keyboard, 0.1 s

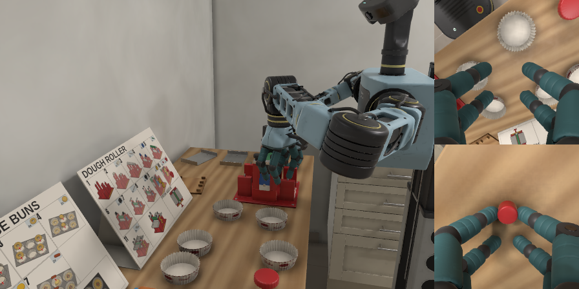R 303 596 1466, 0 100 0, -88 0 -48, 17, tips 19 -15 131, 19 18 131, -19 15 130, -19 -14 130. L 149 377 874, 0 100 0, -74 0 -67, 31, tips 19 24 131, 19 -23 131, -19 -23 131, -19 24 131. Base. Camera 612, -1 32 95, 100 2 0

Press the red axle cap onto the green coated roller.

R> a1 r3 s1 x15 thumb 0 2 0 index 0 -1 -1
